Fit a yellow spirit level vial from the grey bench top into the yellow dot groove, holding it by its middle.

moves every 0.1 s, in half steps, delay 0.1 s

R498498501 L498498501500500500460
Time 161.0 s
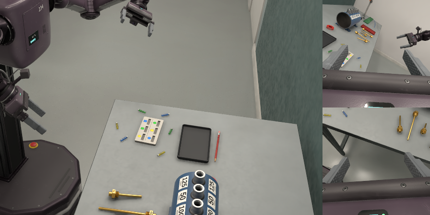C537 R428727522568573502524480405110e309667546 L493704647499507400410456498110e433734747

L495508485506500498460
L490524461515502495460
R497500500 L484542435525502492500
L478560413535502488460
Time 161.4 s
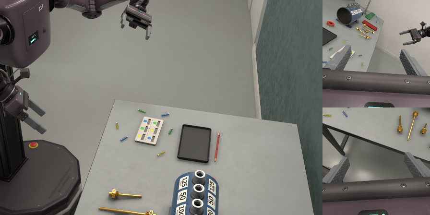C537 R428727522568573502524480405110e309667546 L492708641499515401409459495090e435732747

L475570403539502487460e566488454
L475572403539502487460e573496434
L477576406539502487472e572496422
L477578409542502488500e569496411
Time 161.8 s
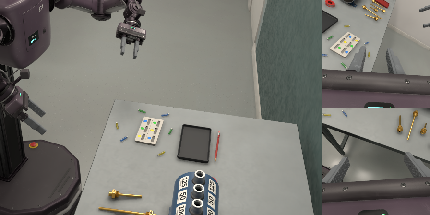C537 R428727522568573502524480405110e309667546 L487723620499542409406470487033e448729738

L477580412541502486500e565486407
L477584415539502487500e562470412
L480588419539502487500e558456411
L483592425539502487500e551452403
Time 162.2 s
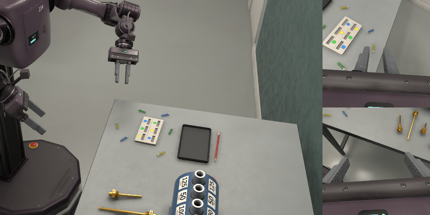C537 R428727522568573502524480405110e309667546 L483742600503567426403484482026e463726719

L488590437538502489500e538460404
L494582453531500489500
L497564469525500492500
L496546483516500494500
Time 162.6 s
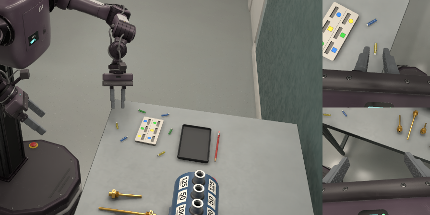C537 R428728522568573502524480405110e309667546 L481761587508584446402497481026e471718699

L498524491509500495500
L499508498
hold
hold
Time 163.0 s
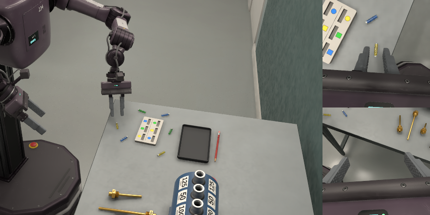C537 R428727522568573502524480405110e308667546 L481766585510587451402501481026e471718691

hold
hold
L497498503
L497496503
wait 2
L498500501
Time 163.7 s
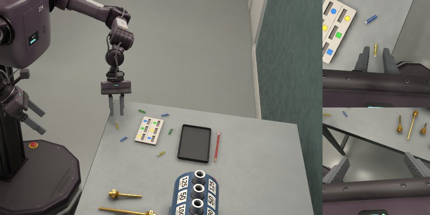C537 R428727522568573502524480405110e309667546 L481765585510587451402501481026e471718692

L499512498
L500524494501502502500
L502532493
L501534492
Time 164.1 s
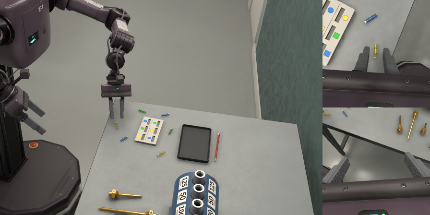C537 R428727522568573502524480405110e309667546 L481769584509587452402500481026e471719691

L500530494
L500522494
L500514497
L500508500
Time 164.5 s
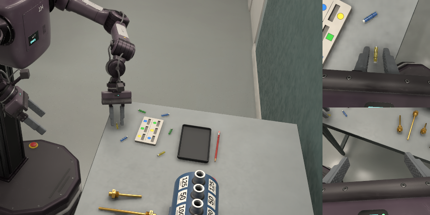C537 R428727522568573502524480405110e309667546 L481775582509587452402500481026e470721689

L498502501
L498498501498500501500
L498498501498500501482
hold
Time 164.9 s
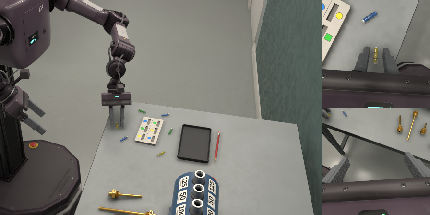C537 R428727522568573502524480405110e309667546 L482776582509587451402499482026e469722689

hold
hold
hold
L498498504500500500497
